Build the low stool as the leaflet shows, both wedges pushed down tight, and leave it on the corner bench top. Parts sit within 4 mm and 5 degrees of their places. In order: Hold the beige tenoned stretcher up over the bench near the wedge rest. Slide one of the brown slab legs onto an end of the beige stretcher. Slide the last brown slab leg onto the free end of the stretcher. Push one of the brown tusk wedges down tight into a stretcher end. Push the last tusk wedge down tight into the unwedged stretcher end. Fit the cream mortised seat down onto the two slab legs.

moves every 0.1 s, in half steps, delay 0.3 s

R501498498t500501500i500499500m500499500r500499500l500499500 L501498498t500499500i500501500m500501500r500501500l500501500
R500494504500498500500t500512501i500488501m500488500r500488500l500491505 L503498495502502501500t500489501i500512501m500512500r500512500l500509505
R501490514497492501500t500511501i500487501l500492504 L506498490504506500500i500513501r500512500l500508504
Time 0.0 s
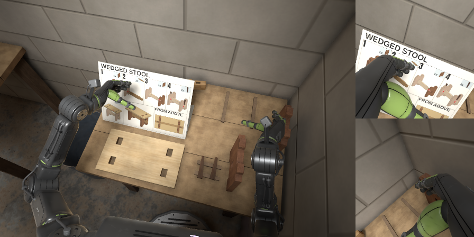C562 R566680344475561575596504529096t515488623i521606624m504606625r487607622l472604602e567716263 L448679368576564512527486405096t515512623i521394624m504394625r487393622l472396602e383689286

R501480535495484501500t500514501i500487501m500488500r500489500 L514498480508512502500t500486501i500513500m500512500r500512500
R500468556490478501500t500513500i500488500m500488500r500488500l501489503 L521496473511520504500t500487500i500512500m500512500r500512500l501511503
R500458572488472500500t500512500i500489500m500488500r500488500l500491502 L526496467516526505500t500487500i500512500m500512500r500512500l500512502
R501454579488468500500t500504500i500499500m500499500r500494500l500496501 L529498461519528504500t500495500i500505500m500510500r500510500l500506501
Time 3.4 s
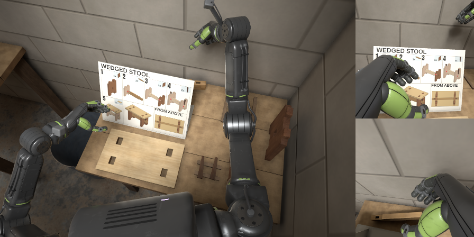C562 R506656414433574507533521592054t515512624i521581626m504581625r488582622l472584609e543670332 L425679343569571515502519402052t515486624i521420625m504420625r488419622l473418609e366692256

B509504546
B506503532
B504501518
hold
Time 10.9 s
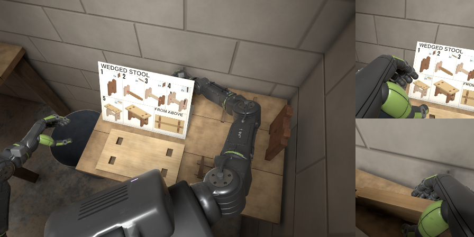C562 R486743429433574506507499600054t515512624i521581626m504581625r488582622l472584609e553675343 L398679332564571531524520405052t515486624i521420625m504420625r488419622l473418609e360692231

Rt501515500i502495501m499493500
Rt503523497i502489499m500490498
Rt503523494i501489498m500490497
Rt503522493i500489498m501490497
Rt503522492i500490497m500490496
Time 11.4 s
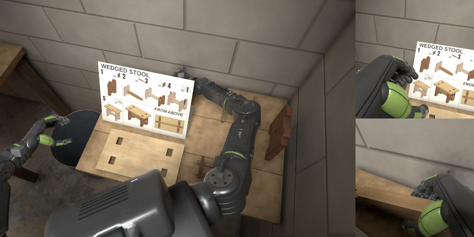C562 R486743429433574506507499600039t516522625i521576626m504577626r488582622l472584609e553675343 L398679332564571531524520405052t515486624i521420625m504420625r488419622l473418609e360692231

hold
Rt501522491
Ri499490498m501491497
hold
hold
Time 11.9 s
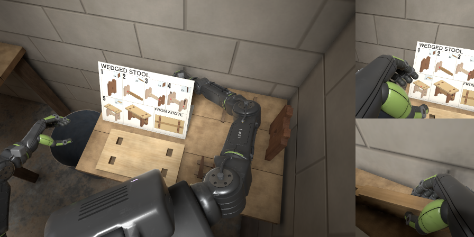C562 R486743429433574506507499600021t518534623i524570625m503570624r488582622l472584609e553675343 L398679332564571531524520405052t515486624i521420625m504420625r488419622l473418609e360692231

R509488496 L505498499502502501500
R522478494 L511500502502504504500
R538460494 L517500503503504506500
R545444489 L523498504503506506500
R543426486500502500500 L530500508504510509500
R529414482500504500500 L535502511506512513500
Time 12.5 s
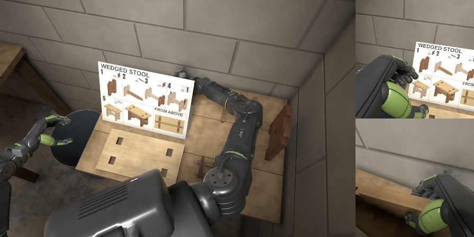C562 R489741428433574506507499600021t518534623i523570625m504570624r488582622l472584609e555674343 L399679333563571531523521405052t515486624i521420625m504420625r488419622l473418609e360692232

R514400480500506500500 L540502514508512514500
R500394477500508500500 L544502516508514514500
R494388478502508501500 L547502515508514514500
R494388478500508500500 L545502514508514514500
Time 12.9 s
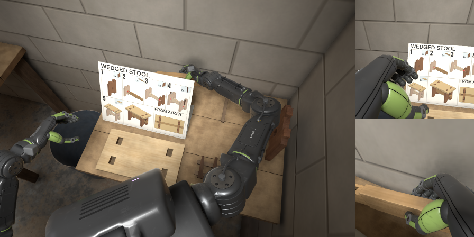C562 R498727426433574507509499600021t518535623i523570625m504570624r488582622l472584609e566665339 L405680335560575529515525404052t515486624i521420625m504420625r488419622l473418609e361693237

R491388476499506502500 L545502514510514515500
R486390476 L545502514508514514500
R476394474 L547502515508514514500
R466398471500496500500 L547502515509516517500
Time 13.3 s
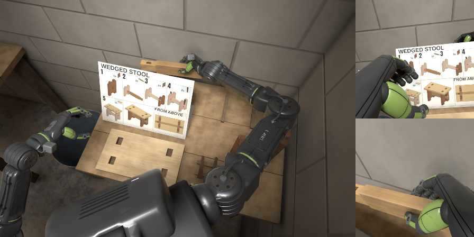C562 R497704422434574511515498599021t518535623i523570625m504570624r488582622l472584609e574657335 L415681339554579527501531405052t515486624i521420625m504420625r488419622l473418609e364694245

R448406465500488500500e488476514 L545504514507516516500
R435418465500480500500e475480523 L545504514508514514500
R420434463500474500500e468486528 L545504514508514514500
R411452462500468500500e458490533 L545502514510514515500
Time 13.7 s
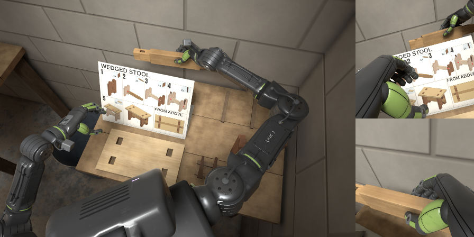C562 R493682417434574511516499599021t518535623i523570625m504570624r488582622l472584609e576652334 L425682343548584526486536408052t515486624i521420625m504420625r488419622l473418609e367694254

R405466464502466501500e448494537 L545502514510514515500
R401476463502464501500e444498537 L547502515508514514500
R404486465500464500500 L548502514508514514500
R404488465500462500500 L546502513507514516500
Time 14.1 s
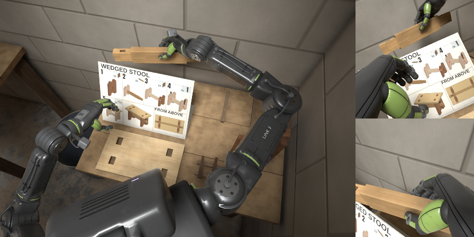C562 R476668409433574499497499600021t518535623i523570625m504570624r488582622l472584609e570648340 L435684347541587526472539412052t515486624i521420625m504420625r488419622l473418609e371693262

R403488464499462502500 L541502512508514514500
R403488464499464502500 L538502510507512511500
R403490464502464501500 L534500508506510510500
R406488466502466501500e414500522 L530500508506510510500
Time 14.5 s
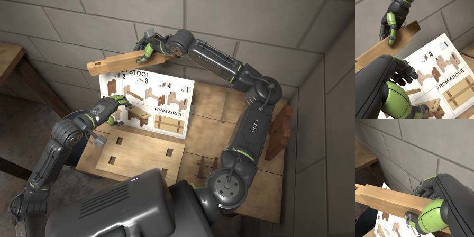C562 R455665401436575480469499595021t518535623i523570625m504570624r488582622l472584609e556648347 L445685351534590527458540418052t515486624i521420625m504420625r488419622l473418609e376691271

R422490471500472500500e422498515 L520500505505508507500
R440488477500478500500e435498509 L515500502502504504500
R460492481500484500500e450498506 L512500500502502504500
R475492488502490501500 L510498499502504504500
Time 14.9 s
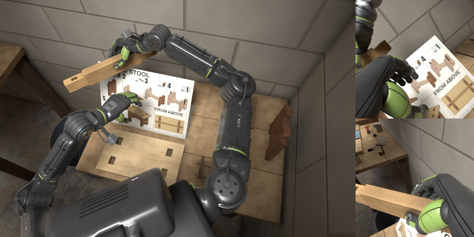C562 R434664394444574463444499583021t518535623i523570625m504570624r488582622l472584609e538649353 L452686355528592528448539424052t515486624i521420625m504420625r488419622l473418609e381689276

R491496492 L505498499
hold
hold
R499496497
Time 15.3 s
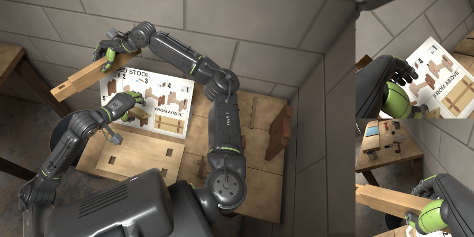C562 R424663390450574456434499575021t518535623i523570625m504570624r488582622l472584609e528648355 L455686356526592529444539426052t515486624i521420625m504420625r488419622l473418609e382689279

hold
hold
L499498495
hold
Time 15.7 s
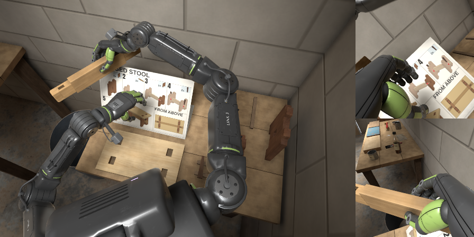C562 R424663390449574456434499575021t518535623i523570625m504570624r488582622l472584609e528648355 L455686356526592529444539427052t515486624i521420625m504420625r488419622l473418609e382689279

R500496496
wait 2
R499496497
B500501496
B499503488
B499506479
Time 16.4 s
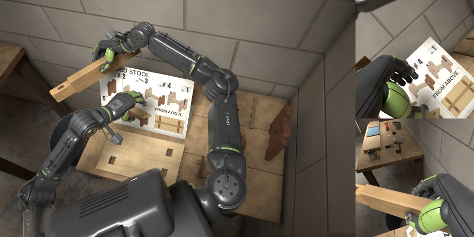C562 R424663390449574456434499575021t518535623i523570625m504570624r488582622l472584609e528648355 L455686356526592529444539427052t515486624i521420625m504420625r488419622l473418609e382689279

L499498495 B499508471
B498510463
B497512456
B498514449
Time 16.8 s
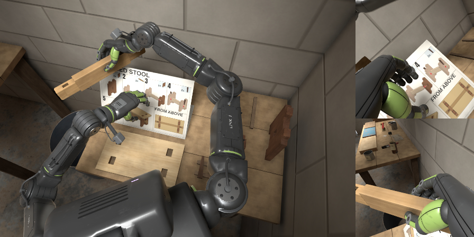C562 R429663391447574459437499578021t518535623i523570625m504570624r488582622l472584609e530648352 L459686356527592527441539429052t515486624i521420625m504420625r488419622l473418609e382689281

B498516442
B497517437
B497518432
B497520427
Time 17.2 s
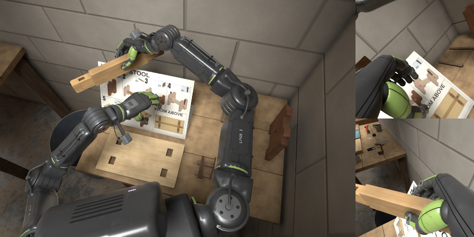C562 R446663393442574467449499586021t518535623i523570625m504570624r488582622l472584609e540648341 L471686354531592523431539438052t515486624i521420625m504420625r488419622l473418609e384689290

B497521422
B497521421
B497522419
B497523419
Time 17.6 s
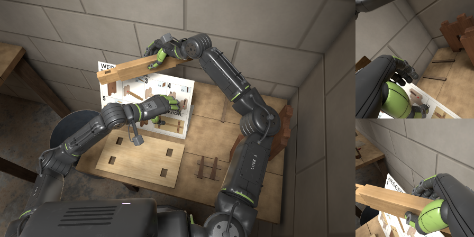C562 R472663392436574480469499595021t518535623i523570625m504570624r488582622l472584609e552648322 L488686348535592516420539454052t515486624i521420625m504420625r488419622l473418609e389689304

B497522419
B497522419
B497522420
B497521423
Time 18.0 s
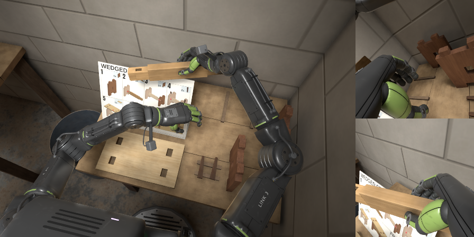C562 R501663384433574496493499600021t518535623i523570625m504570624r488582622l472584609e561648297 L505686338538592507411539476052t515486624i521420625m504420625r488419622l473418609e399689319

B497519428
B498518432
B498517437
B498516442
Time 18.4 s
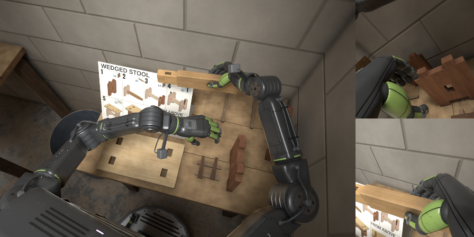C562 R526663370434574512517499599021t518535623i523570625m504570624r488582622l472584609e564648270 L519686324539592498408539497052t515486624i521420625m504420625r488419622l473418609e412689331

B497514449
B498512456
B498510463
B499508472
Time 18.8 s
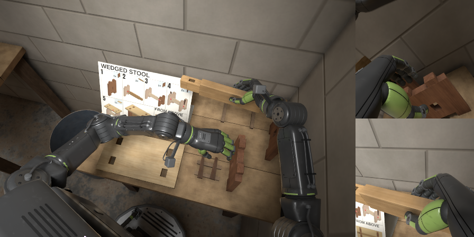C562 R544663355438574524535499594021t518535623i523570625m504570624r488582622l472584609e561648249 L528686311538592490409539515052t515486624i521420625m504420625r488419622l473418609e424689338

B499505480
B499503488
hold
hold
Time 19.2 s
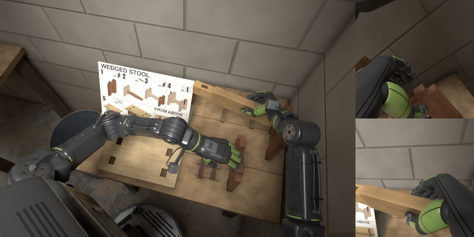C562 R551663345441574531545499590021t518535623i523570625m504570624r488582622l472584609e558648236 L531686303536592487411539524052t515486624i521420625m504420625r488419622l473418609e432689341

hold
hold
R502500508 L503500506500500504500
R508504518500502500500 L514502515501498510500
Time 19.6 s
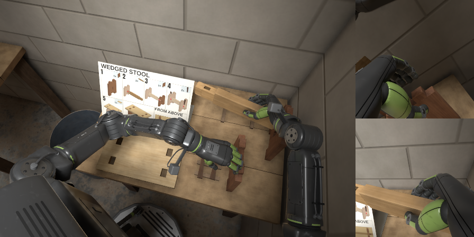C562 R552663344441574531546499589021t518535623i523570625m504570624r488582622l472584609e557648234 L531686302536592486411539525052t515486624i521420625m504420625r488419622l473418609e433689342

R515508534500506500500 L530506529503496518500
R524512546500508500500 L541510540506496526500
R523514548500506500500 L551514548507494532500
R520512542501506498500 L553514549507494532500
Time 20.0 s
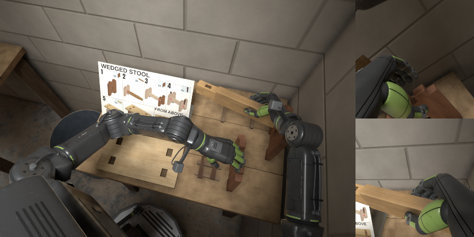C562 R554664346441574532547499588021t518535623i523570625m504570624r488582622l472584609e556649236 L534687304531594487409534525052t515486624i521420625m504420625r488419622l473418609e435687342

R513506529 L545512542506494526500
R507502516501504498500 L534506533504496521500
R500498504 L521504524504496514500
L511502513504498509500
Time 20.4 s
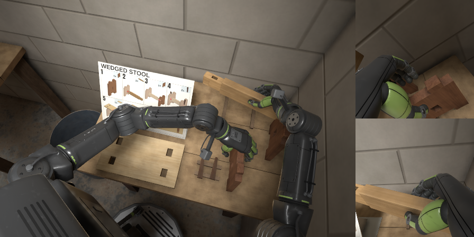C562 R560668357443574534551499586021t518535623i523570625m504570624r488582622l472584609e551649247 L545691315509599491403510522052t515486624i521420625m504420625r488419622l473418609e447676340

L503500506
hold
hold
hold
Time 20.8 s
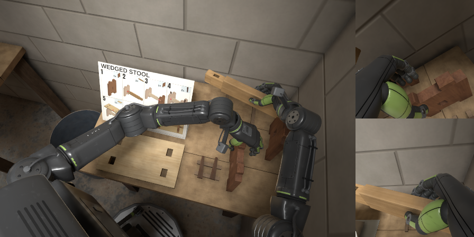C562 R561668358443574535552499586021t518535623i523570625m504570624r488582622l472584609e550649250 L549692320498600494402500520052t515486624i521420625m504420625r488419622l473418609e455668336

L497510498
L497526498499498497500
L496540495
L496546495
L495550497
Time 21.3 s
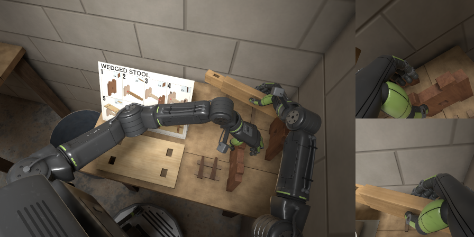C562 R561668358443575535552499586021t518535623i523570625m504570624r488582622l472584609e550649250 L549693320499600494402500520052t515486624i521420625m504420625r488419622l473418609e456668336

L495552497
L496550495
L496546495
L496536495
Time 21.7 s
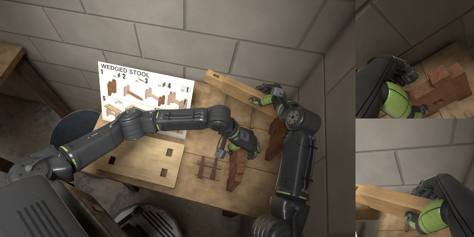C562 R561668358443575535552499586021t518535623i523570625m504570624r488582622l472584609e550649250 L549704319499600493402501519052t515486624i521420625m504420625r488419622l473418609e454675335

L495524497
L497510498
hold
hold
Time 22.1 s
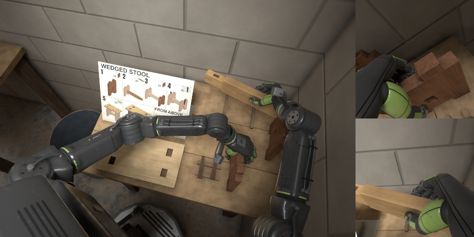C562 R561668358443575535552499586021t518535623i523570625m504570624r488582622l472584609e550649250 L549714318499600493402501519052t515486624i521420625m504420625r488419622l473418609e452680333

hold
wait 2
Lt502485500i500508501m500508501
Lt502481500i502510500m499510500
Lt504471494i502514498m500513496
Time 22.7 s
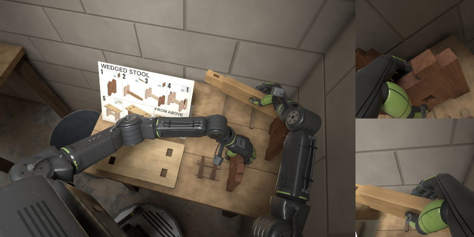C562 R561668358443575535552499586021t518535623i523570625m504570624r488582622l472584609e550649250 L549716318499600493402501519052t515486624i521420625m504420625r488419622l473418609e452681333

Lt504471491i501514497m500513495
Lt504473489i499513496m501513495
Lt503472488i499513496m501513495
Lt502472487
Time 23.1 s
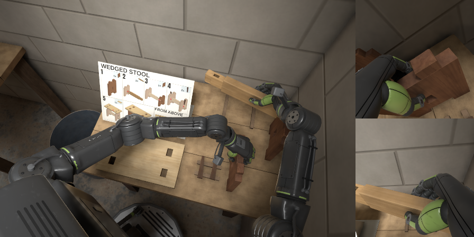C562 R561668358443575535552499586021t518535623i523570625m504570624r488582622l472584609e550649250 L549716318499600494402501519020t518466623i523431625m504431624r488419622l473418609e452681333

hold
hold
Li498514496
Lt503473487
L497496498
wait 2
R493506492 L497482498
R492520482 L495466497
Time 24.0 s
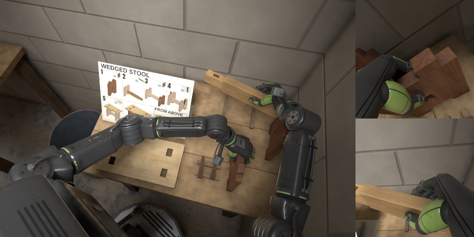C562 R561668358443575535552499586021t518535623i523570625m504570624r488582622l472584609e550649250 L549716318499600493402501520018t518464623i523431625m504431624r488419622l473418609e452681333

R488542465500498500500 L483444497
R484560452502496501500e522538450 L462434494500502500500
R483574442 L431444492500504500500e458494540
R485580438500498500500 L404464490498506499500
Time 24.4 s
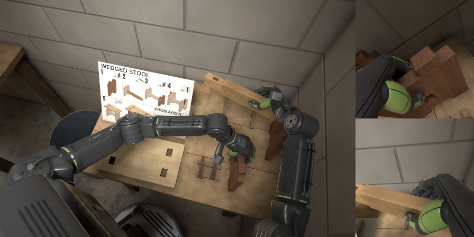C562 R560672356444575535552499586021t518535623i523570625m504570624r488582622l472584609e551651247 L548712318499600493402501519018t519464623i523430625m504431624r488419622l473418609e452680333

R489584438 L389478491498506499500
R495584437500502500500 L388478490500508500500
R505584436500504500500 L388480490499508502500
R514582436500506500500 L392480491499508502500
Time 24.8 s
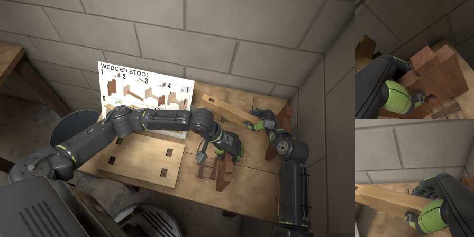C562 R558690343443575534550498587021t518535623i523570625m504570624r488582622l472584609e556660233 L533703316500600493403501523018t519464623i523430625m504431624r488419622l473418609e443680341

R518580437500506500500e497532450 L392480500499510502500
R519576439500506500500e495528453 L396482512499512502500
R515564451500506500500e493526464 L426490545499518502500
R512550463500506500500 L465500577499524502500
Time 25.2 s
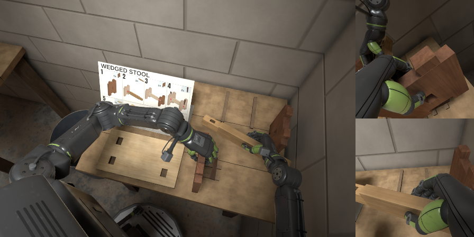C562 R560709330444575537553498585021t518535623i523570625m504570624r488582622l472584609e557670219 L509699314500600494404501528018t520464623i523430625m504431624r488419622l473418609e426683349

R511532474 L511508592497524501500
R507520483500502500500 L545512591500520500500
R502506492500502500500 L560512583500518500500
R499498495 L563514583500518500500
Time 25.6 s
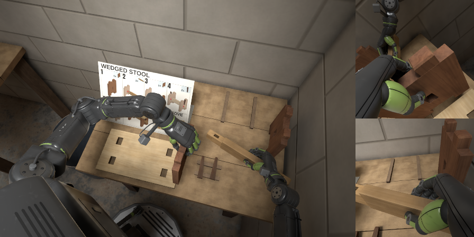C562 R564723320446575539557498582021t518535623i523570625m504570624r488582622l472584609e556675210 L497699326498600494409500542018t520464623i523430625m504432624r488419622l473418609e411682353

L561512579503518499500
L556514574503516499500
L541524554501510498500
L521536531501506498500
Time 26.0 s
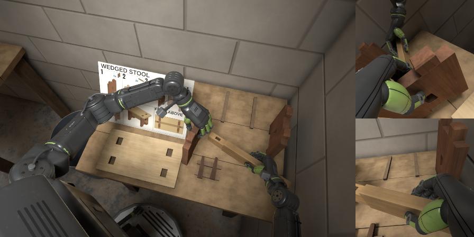C562 R565725319446575539558499582021t518535623i523570625m504570624r488582622l472584609e555676208 L510703345496600493416501554018t520464623i523430625m504432624r488419622l473418609e421679353

L506532513
L498520503
L496506500
L497498498
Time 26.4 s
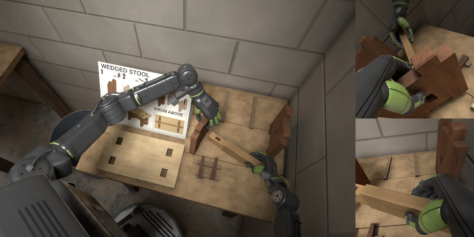C562 R565725319446575539558499582021t518535623i523570625m504570624r488582622l472584609e556676208 L518710355496600494420501560018t520464623i523430625m504432624r488419622l473418609e434674349

hold
hold
R495496501 L497496498501502498500
R490496506 L497498498501504498500
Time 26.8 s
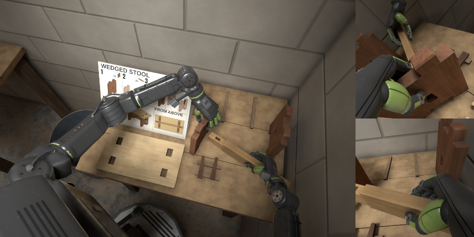C562 R565725319446575539558499582021t518535623i523570625m504570624r488582622l472584609e556676208 L518713356496600494420500560018t520464623i523430625m504432624r488419622l473418609e434676349

R486496508 L496498500498506499500
R483496509499502497500 L496498500498508499500
R486496508 L498500499498508499500
R490496506 L498502499498508499500
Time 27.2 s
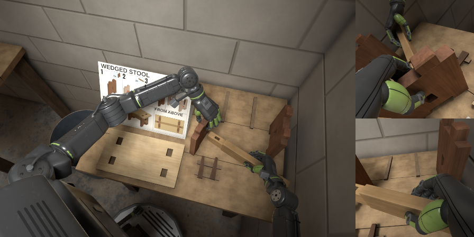C562 R564725320446575539558499582021t518535623i523570625m504570624r488582622l472584609e555676208 L519713355497600495422501562018t520464623i523430625m504432624r488419622l473418609e434676349

R492496502 L496504500499506497500
L497506498499504497500
L497506498
L497504498
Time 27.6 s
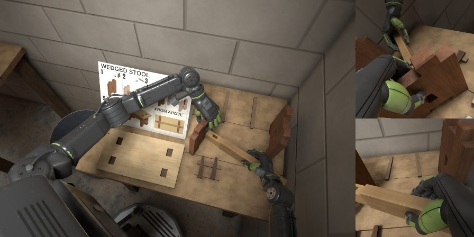C562 R562726321447575539559499581021t518535623i523570625m504570624r488582622l472584609e556676209 L519715356497600493425502567018t520464623i523430625m504432624r488419622l473418609e437675348

L496506500
hold
hold
R495496504502500501500
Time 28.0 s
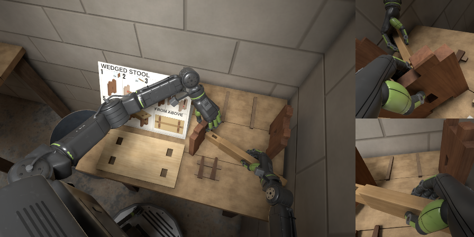C562 R562725321448575539559498581021t518535623i523570625m504570624r488582622l472584609e556676210 L519716356498600493426503568018t520463623i523430625m504432624r488419622l473418609e437676347

R493496508
R491496508
R489494507
R487494506
R488494505
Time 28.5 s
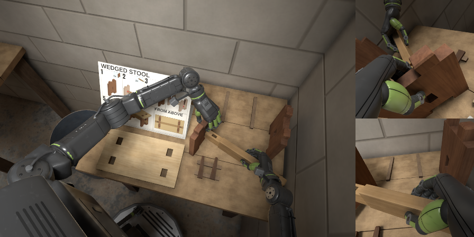C562 R561725322447575540558498581021t518535623i523570625m504570624r488582622l472584609e555676210 L519716356498600493426503568018t520463623i523430625m504432624r488419622l473418609e437676347

R491496504
R494496503
R495496501
hold
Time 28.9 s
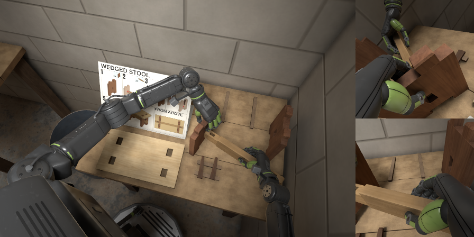C562 R559725324447575540558498581021t518535623i523570625m504570624r488582622l472584609e555676211 L519716356498600493426503568018t520463623i523430625m504432624r488419622l473418609e437676347

hold
hold
R492494507500498500500
R484494516
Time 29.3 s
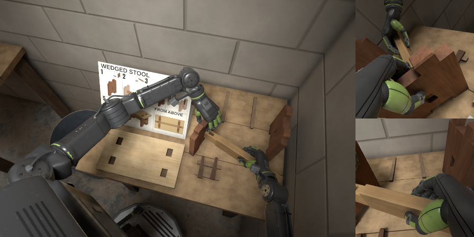C562 R559725324447575540558498581021t518535623i523570625m504570624r488582622l472584609e555676212 L519716356498600493426503568018t520463623i523430625m504432624r488419622l473418609e437676347

R474496522
R465496524e499496525
R463496525e500494528
R464494526
R468496519
